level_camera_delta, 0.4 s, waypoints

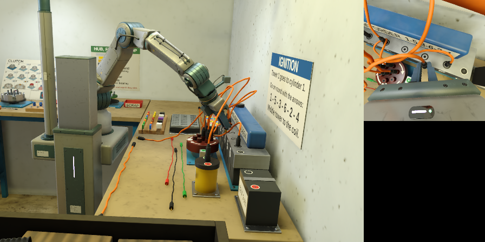R 175 324 1202, 53 81 25, 43 0 -90, 14. Base. Camera 512, 1 26 97, 100 -4 0

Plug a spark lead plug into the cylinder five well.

R535516515503506493486 B500500500
